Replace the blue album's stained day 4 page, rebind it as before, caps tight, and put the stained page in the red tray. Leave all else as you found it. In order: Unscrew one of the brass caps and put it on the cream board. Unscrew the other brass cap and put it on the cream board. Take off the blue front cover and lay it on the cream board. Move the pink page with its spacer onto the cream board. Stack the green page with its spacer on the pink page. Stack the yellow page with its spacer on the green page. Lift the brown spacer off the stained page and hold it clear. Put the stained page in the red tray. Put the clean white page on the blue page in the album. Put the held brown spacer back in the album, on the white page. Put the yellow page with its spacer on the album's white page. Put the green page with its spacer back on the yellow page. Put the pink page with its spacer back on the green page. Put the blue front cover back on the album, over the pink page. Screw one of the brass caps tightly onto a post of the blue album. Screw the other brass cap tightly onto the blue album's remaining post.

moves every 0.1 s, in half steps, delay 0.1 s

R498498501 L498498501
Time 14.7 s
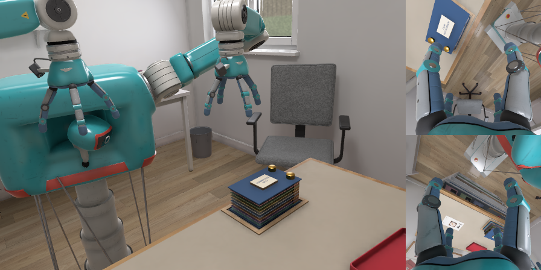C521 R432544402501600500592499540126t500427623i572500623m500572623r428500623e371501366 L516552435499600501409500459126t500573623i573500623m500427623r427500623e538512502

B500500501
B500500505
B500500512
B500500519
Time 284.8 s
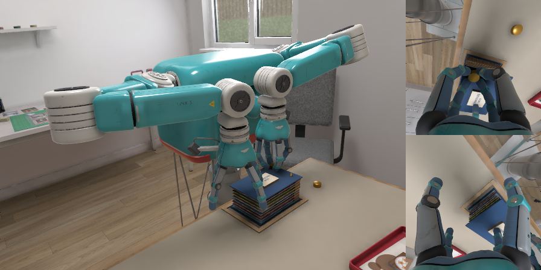C521 R512589395501600501578499562126t500427623i572500623m500572624r428500623e442534378 L539590427500600500599500514018t500516624i516500623m500484624r483500623e599523465

L498500501500594500500t500491495m500512493
L498498501500606500500r511500494
Rm500495501 L498496501499608498500i490500495m500511495
L498496501499608498500t500491496i488500494m500512494r512500494
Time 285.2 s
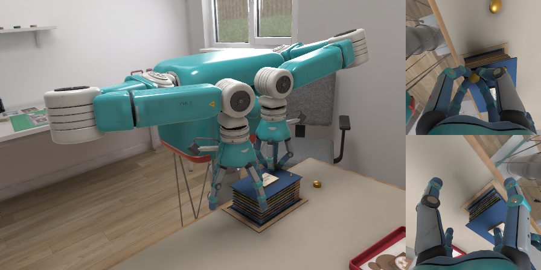C521 R512589395501600501578499562126t500427623i572500623m500572624r428500623e442534378 L539591427500600500588500453016t500515622i514500622m500486622r485500622e600526465

L498496501500608500500t500492496i490500495m500511495r510500495
L500496500500608500500t500491496i489500495m500512494r511500495
L500496500499608498500t500492496i490500495m500511495r510500495
L498498501501608497500i489500495m500512494r511500495
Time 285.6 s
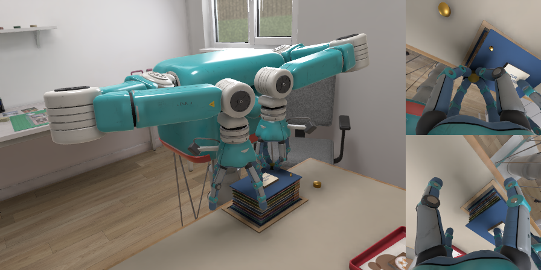C521 R512589395501600501578499562126t500427623i572500623m500572623r428500623e442534378 L539590427499600500526500403016t500515622i514500622m500486622r485500622e601529465

Rm500496502 L499498503501608497500i490500495m500511494
L499496503500608500500r510500495
L499496503500602500500m500511495
L499496503500564500500
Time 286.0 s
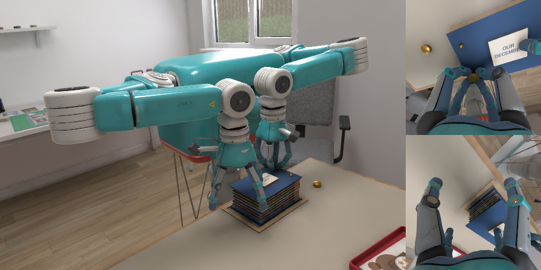C521 R512589395501600501578499562126t500427623i572500623m500573623r428500623e442534378 L539591427500600500447500415016t500515622i514500622m500486622r485500622e601531464

hold
L499496503500504500500t500490495i488501493m500513493r512501493
Lt500489494i486501492m500515492r514501492
Rm500495502 Lt500488494i484501491m500516491r516501492
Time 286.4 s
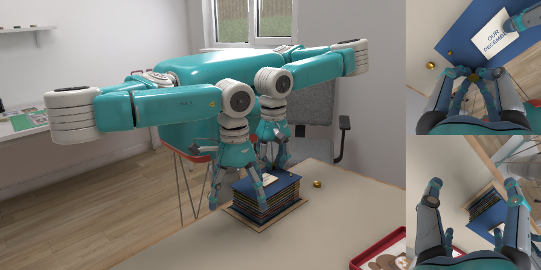C521 R512589395501600501578499562126t500427623i572500623m500573623r428500623e442534378 L539590427500600500425500434016t500515622i514500622m500486622r485500622e601532464

L498496501500506500500i484501491r515501492
L498496501500544500500t500488493i484501491r515501492
L498496501500586500500t500490495i487501493m500513493r512501494
L501496502499604498500t500492496i490501495m500510495r510501495
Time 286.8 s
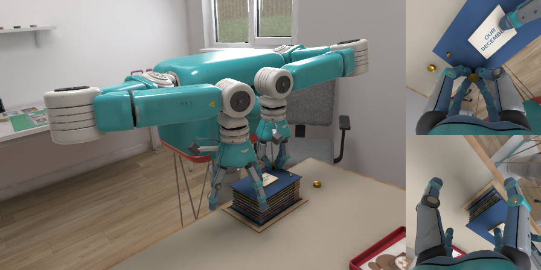C521 R512589395501600501578499562126t500427623i572500623m500573623r428500623e442534378 L539591427500600500417500445015t500515622i514500622m500486622r485500621e601532464

L501496502499606498500i490501495r510501495
L499496503501606497500i490501495r510501495
L499496503502600499500t500490495i488501494m500512494r511501494
L501496502500564500500t500489494i486501492m501514492r513501493
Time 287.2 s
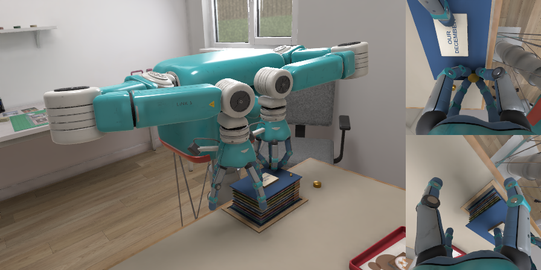C521 R512589395501600501578499562126t500427623i572500623m500573623r428500623e442534378 L539591427500600500402500521016t500515622i514500622m500486622r485500622e601533464

L501496502t500488493i484501491m501517491r515501492
Li484501491m501516491r515501492
Li484501491m501516491r515501492
L501496502500506500500i484501491m501516491r515501492
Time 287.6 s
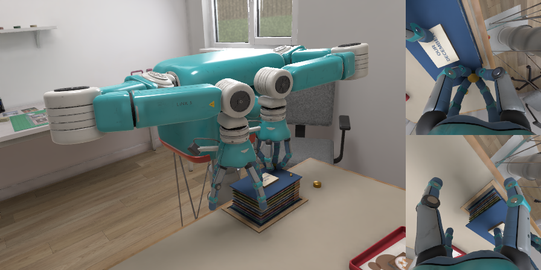C521 R512589395501600501578499562126t500427623i572500623m500573623r428500623e442534378 L539591427500600500412500547015t500514622i514500622m500486622r485500621e601534464

L498496501500544500500
L498494501502586499500
L500494500501604497500t500491495i487501493m501514493r512501494
L500494500500608500500t500493496i490501495m501511494r509501495
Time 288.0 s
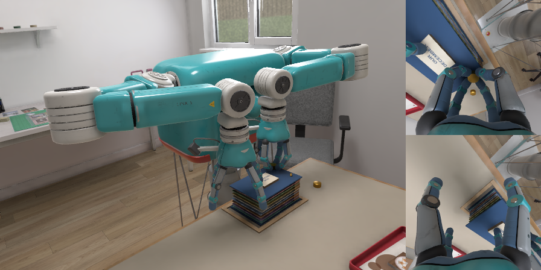C521 R512589395501600501578499562126t500427623i572500623m500573623r428500623e442534378 L539591427500600500432500573015t500514622i514500622m500486622r485500621e601535464

L499496503500606500500i490501495m501511494r509501495
L499496503500600500500i490501495m501511494r510501495
L498496501500564500500i490501495m501511494r510501495
Rm500494503 Li490501495m501511494r510501495
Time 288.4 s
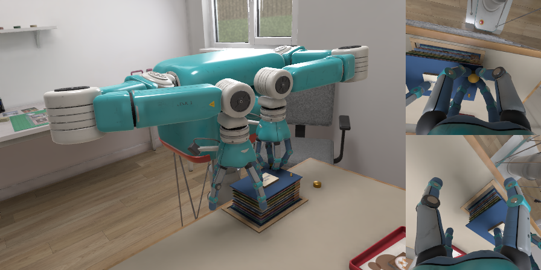C521 R512589395501600501578499562126t500427623i572500623m500573623r428500623e442534378 L539591427500600500504500600016t500515622i514500622m500486622r485500621e601536464

Lt500492496i490501495m501511494r510501495
Li490501495m501511495r510501495
Li490501495m501511495r510501495
Rm500495502 Li490501495m501511495r510501495
L499494503i490501495m501511494r510501495
Rm500495501 Li490501495m501511494r510501495
L500494500i490501495m501511494r510501495
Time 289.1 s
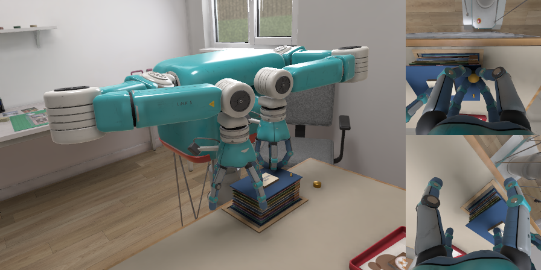C521 R512589395501600501578499562126t500427623i572500623m500573624r428500623e442534378 L539591427500600500514500599016t500515622i514500622m500486622r485500621e601536464

Li490501495m501511494r510501495
Li490501495m501511494r510501495
Li490501495m501511494r510501495
L499496503499524498500i490501495m501511494r510501495
L498496501499566498500i490501495m501511494r510502495
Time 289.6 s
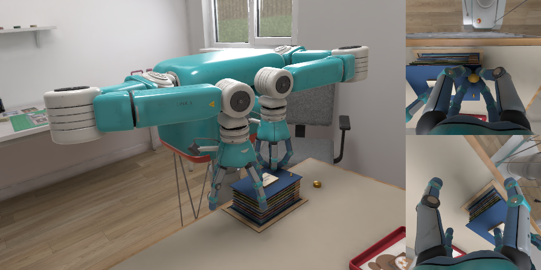C521 R512589395501600501578499562126t500427623i572500623m500573623r428500623e442534378 L539590426500600500516500599016t500515622i514500622m500486622r485500621e601536464

L498494501502594499500i490501495m501511494r510502495
L498494501502602499500i490502495m501511495r510502495
L500496500500580500500i490502495m501511495r510502495
L500496500500538500500i490502496m501511495r510502496
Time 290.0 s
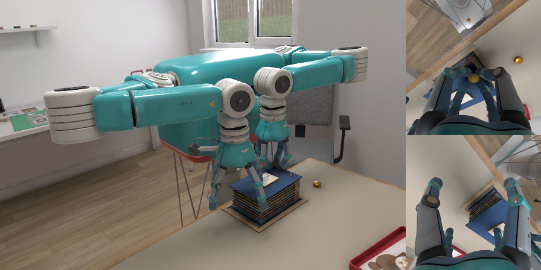C521 R512589395501600501578499562126t500427623i572500623m500572623r428500623e442534379 L539590426500600500574500567016t500515622i514500622m500486622r485500621e601536464

Li490502496m501511495r510502496
Li490502495m501511495r510502496
Li490502495m501511495r510502495
Rm500496502 Li490502495m501511495r510502495
L499494503t500496498i495501497m501506497r505501497
L499492503500496500500t500499500i500500501m500500499r500500501
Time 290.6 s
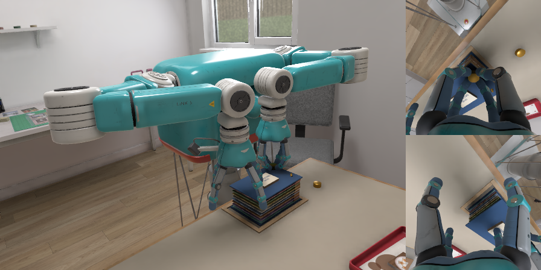C521 R512589395501600501578499562126t500427623i572500623m500572623r428500623e442534379 L539590426500600500580500560016t500515622i514500622m500486623r485500622e601536464

L499490503500490500500t500501500i502500500m500499500r499500500
L501492502500482500500t500503500i503500500m500498500r498500500
L501494502500458500500t500504499i504500499m500497500r497500499
L499498503500422500500m500497500r497500500
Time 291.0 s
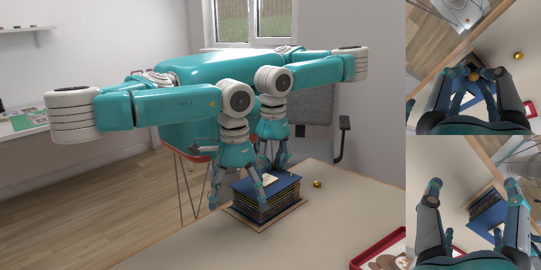C521 R512589395501600500578499562126t500427623i572500623m500573623r428500623e442534378 L539589427500600500572500569021t500517622i516500622m500483623r482500622e601536464

L499500503498398501500t500502500i504500500m500496500
L500498500498392501500t500502501i503500501m500496500r498500501e503502501
L500496500500392500500t500502501i503500501r498500500
L498498501500390500500
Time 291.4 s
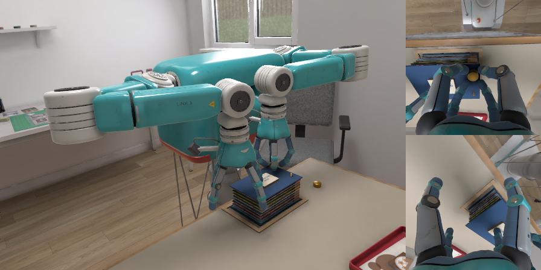C521 R512589395501600501578499562126t500427623i572500623m500573623r428500623e442534378 L540589427500600500506500600028t500521623i520500622m500479623r480500623e601535464

L498498501500390500500t500501500r498500500
L498498501498392501500t500501500
L500498500498392501500
L501498502499392503500
